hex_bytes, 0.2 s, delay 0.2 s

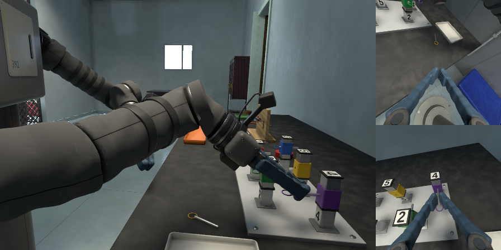R 210 199 405, 80 59 -8, -10 0 -100, 4. L -101 219 566, 37 64 -68, -76 -22 -62, 0. Camera 1103, 0 20 98, 100 -2 0

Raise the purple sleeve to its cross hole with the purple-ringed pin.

8338007DA800800800FFF800800800800800800FD3
